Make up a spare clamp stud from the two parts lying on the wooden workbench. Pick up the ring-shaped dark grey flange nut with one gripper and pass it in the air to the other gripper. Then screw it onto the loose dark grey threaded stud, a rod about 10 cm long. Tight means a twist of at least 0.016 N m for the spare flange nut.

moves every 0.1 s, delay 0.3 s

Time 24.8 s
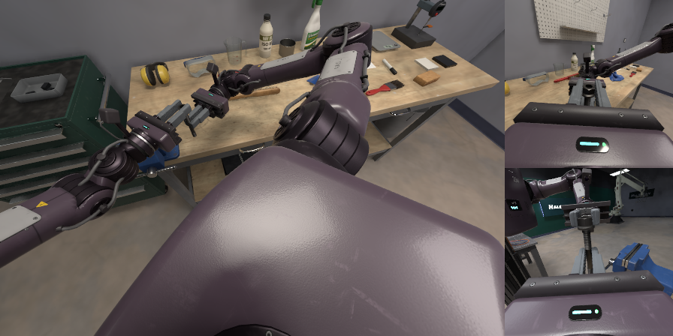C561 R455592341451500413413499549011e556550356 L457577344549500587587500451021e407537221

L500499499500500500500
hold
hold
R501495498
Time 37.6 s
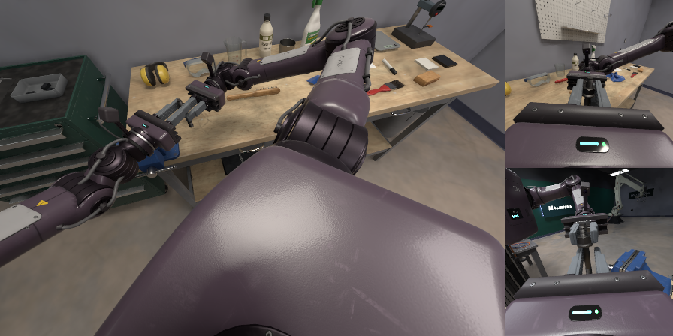C561 R453585341451500413413500549020e557548356 L457576345548499588588501452021e407537221

R505498499
R508497498500501500495
R506497497
R503498497500500500495
R502499498500500500495
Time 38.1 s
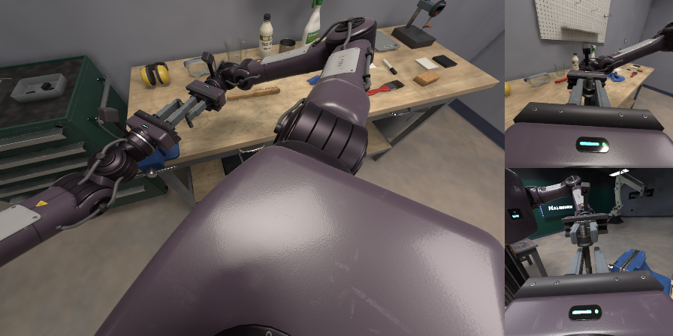C561 R454585341451500413413500549019e557547356 L457576345549500587587500451021e408537221

hold
R502499499500500500497
hold
R501499498500500500497
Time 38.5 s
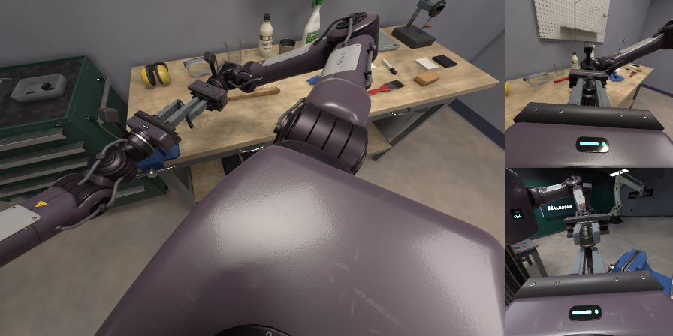C561 R455585341451500413413500549012e557546356 L457576344549500587587500451021e407537221

R501499498500500500497
R501499499500500500497
R502499499500500500497
R502499499500501500497
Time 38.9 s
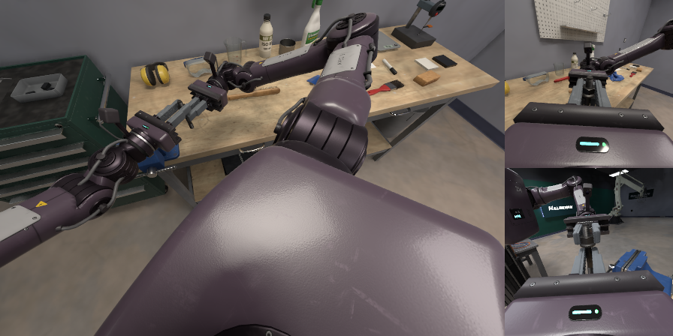C561 R455585341451500413413500549011e557547356 L457577344549500587587500451021e407537221

R501498499500501500497
R501498498500500499497
R501499498501500499497
R501499499500500500505
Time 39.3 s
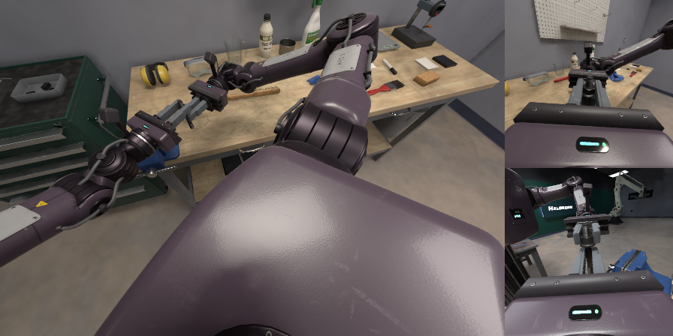C561 R455585341451499413413500549011e557546356 L457576344549500587587500451021e407537221

hold
hold
L503498497500509500500
L503498497500517500500
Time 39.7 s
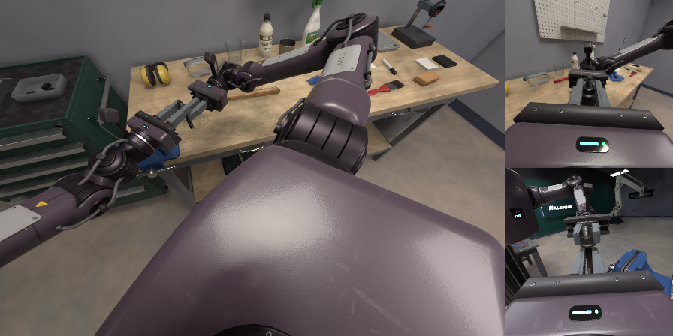C561 R455585341451500413413500549011e557547356 L457576344549500587587500451021e407537221

L503498497501522499500
R502499499 L504498496501525499500
L504498496500523500500
L504498496500519500525
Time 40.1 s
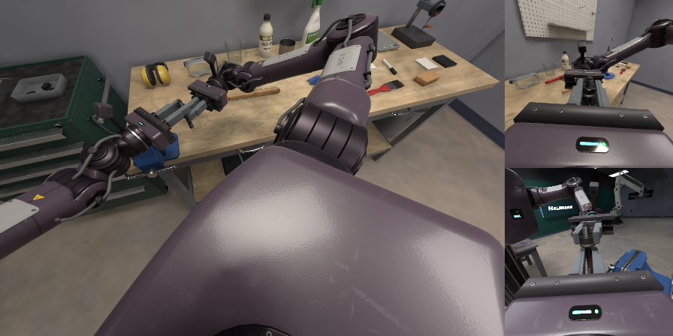C561 R455585341451499413413500549012e557547356 L457576344566500575575500434021e408540224

L503498496500511499500
L502498496500504499500
L502498496
hold
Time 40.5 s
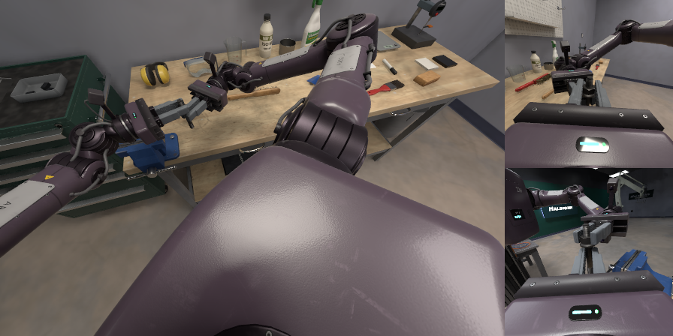C561 R455585341451499413413500549012e557547356 L458576344584500554554500416021e412549230

hold
hold
hold
hold
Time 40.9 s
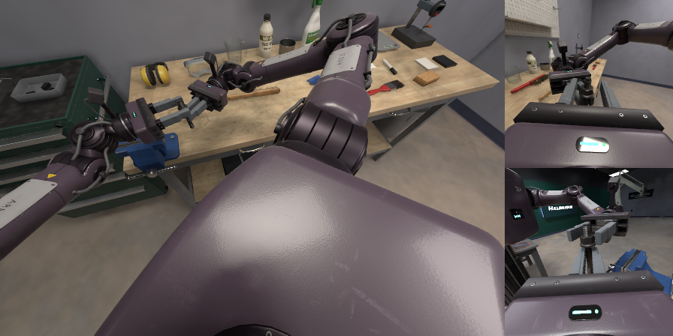C561 R455585341451500413413500549011e557547356 L458576343585500553553500415046e412550231

hold
R509498510 L492499493
R516499522500500498500 L482499487
R519503526499500487500 L473499481
R519507526497500474500 L468499478
R517510522495503461500 L465499476
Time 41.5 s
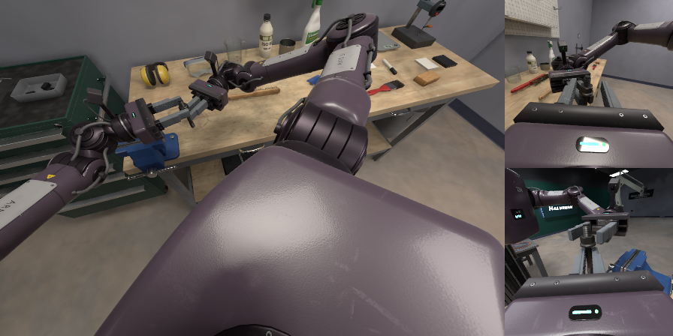C561 R457585345451500413413500549011e557547356 L456576342584500554554500416046e411550228

R516513516494506450500 L465499476
R514514514495510446500 L471499479
R514515514496513447500 L479500484
R514516516496518448500 L489500491
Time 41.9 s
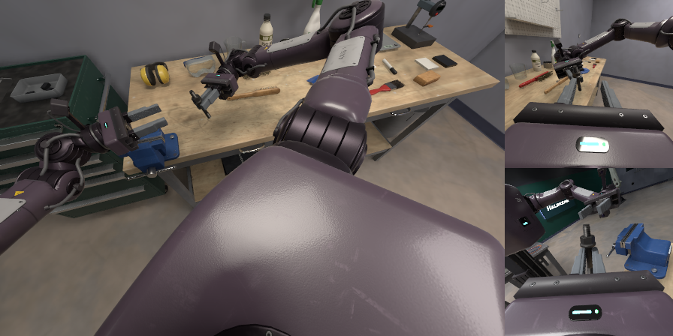C561 R464590357452518414425543551011e554534356 L441576332584500554554500416046e406551219

R514517517497522449500 L497499497
R515516518499525452500
R515515518501528453500
R514514518503532455500e480488499 L501499497
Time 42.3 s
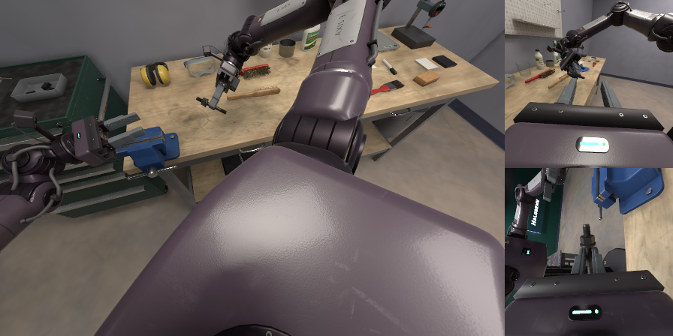C561 R470597365461550422495583556011e545518355 L433577327584500554554499416046e405552217

R513514518505534458500
R514514519506537461500
R515514519508541463500
R515513519510543466500
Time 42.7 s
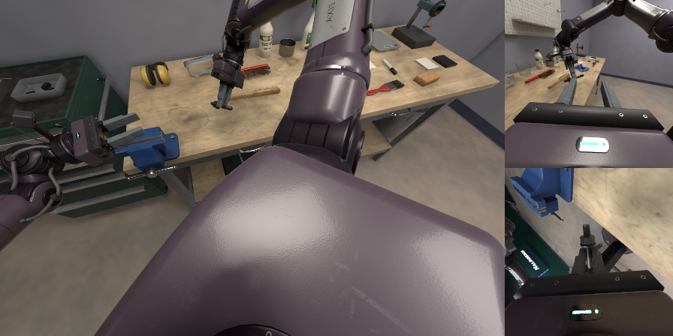C561 R476605373474575439572557540011e538512353 L433577327585500553553500415046e405552216

R515513519512544469500
R514513520515546473500
R514512520517547476500
R515512519519548480500
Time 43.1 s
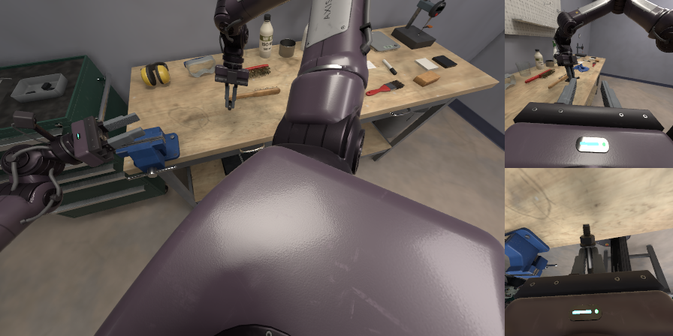C561 R482612383490592463599505486011e536512353 L433577327585500553553499415046e405552216

R515513519521547484500
R512520515518538489500
R508529510513528493500
R504534505508515497500
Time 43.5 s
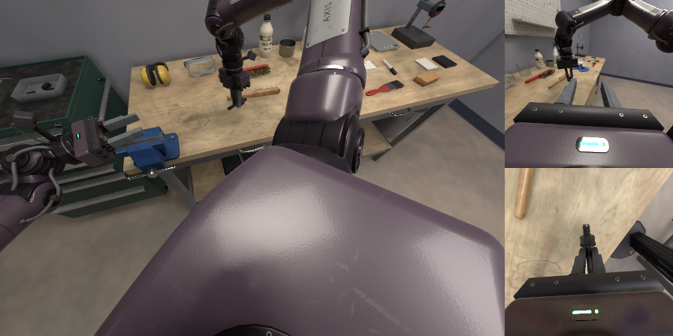C561 R488618393507599492562489422011e537515355 L433577327585500553553500415046e405552216

R502533501
R501523498
R501511498
R500504498
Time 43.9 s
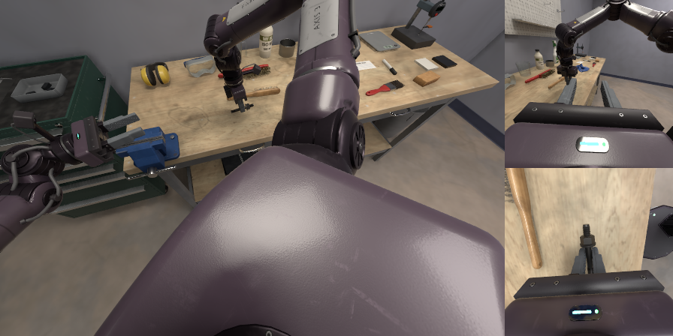C561 R491632397516599505530500405011e532522358 L433577327584500554554499416046e405552216

R500502498
hold
hold
hold
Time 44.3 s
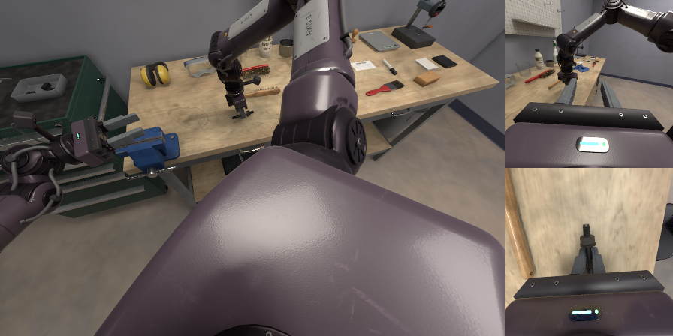C561 R491638397515599505531500405011e530524359 L433577327585500553553500415046e405552216

hold
hold
R501499499500501500530
hold
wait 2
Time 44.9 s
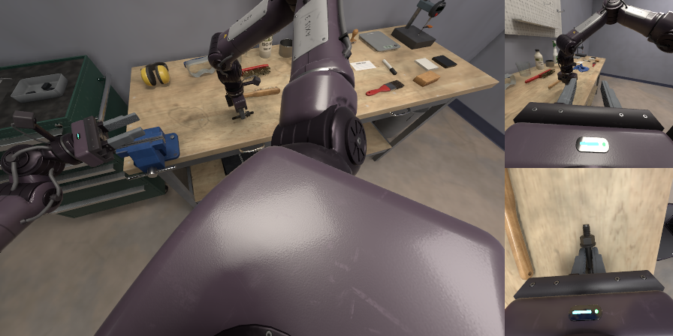C561 R491638397515599505530500405011e530524359 L433577327585500553553500415046e405552216

hold
R501498498
R501493498
R501484498
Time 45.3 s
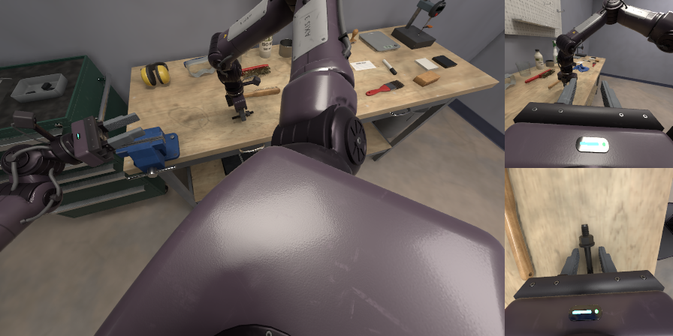C561 R491638397515599505530500405041e530524359 L433577327585500553553500415046e405552216

R501473498
R501463498
R501457498
R501456499e502480491
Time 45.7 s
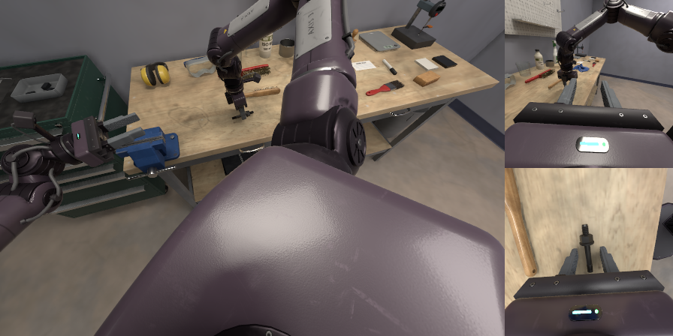C561 R491632397515599505530500405041e533521358 L433577327585500553553500415046e405552216

R501460499
R501467498
R501478498
R501490499
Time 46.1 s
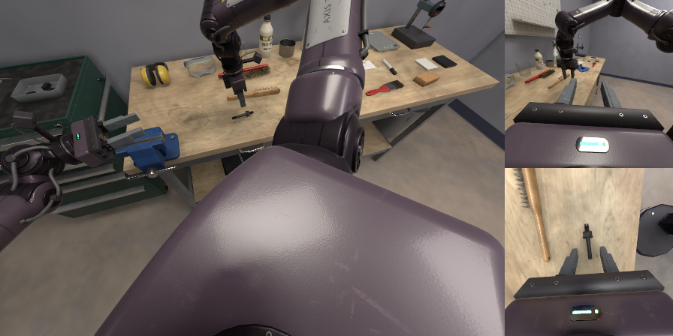C561 R491613397515599505530500405041e536513354 L433577327585500553553500415046e405553217

hold
hold
hold
hold
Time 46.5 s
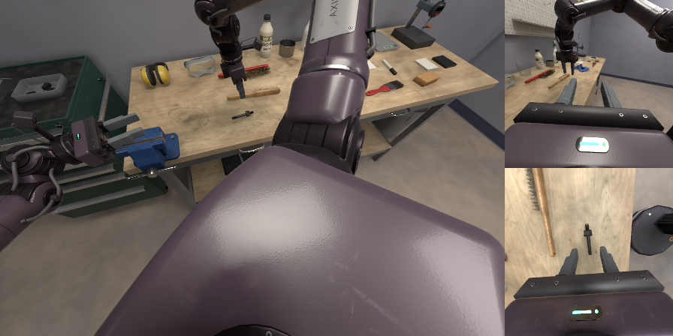C561 R491608397515599505530500405041e537511353 L433577327585500553553500415046e405553217

hold
hold
hold
hold
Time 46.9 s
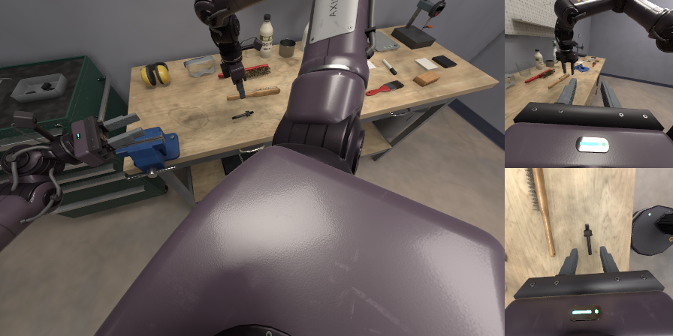C561 R491608397515599505530500405041e537511353 L433577327585500553553500415046e405553216

hold
hold
hold
hold
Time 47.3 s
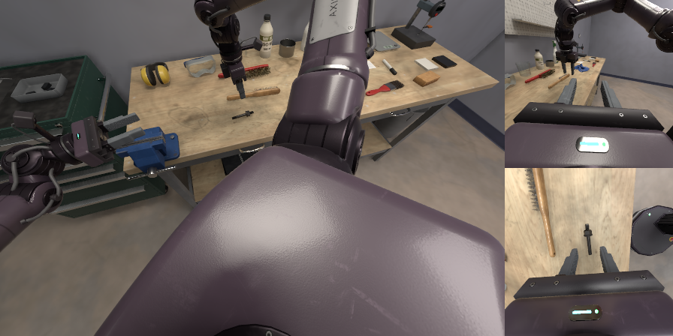C561 R491608397515599505530500405041e537511353 L433577327585500553553500415046e405553216

done
